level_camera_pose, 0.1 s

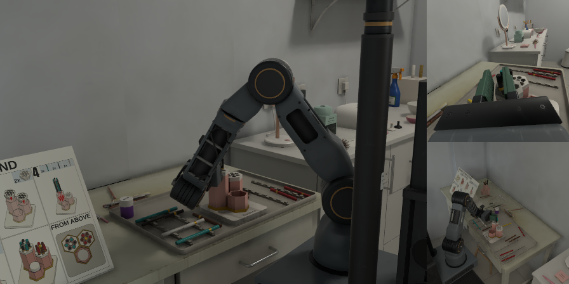R -13 378 1258, 31 -12 94, 95 -1 -31, 20. Base. Camera 537, -1 25 97, 100 2 0
R497594564531488594595499469020 B500500500

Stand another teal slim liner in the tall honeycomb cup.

R496593562531489594595500468020
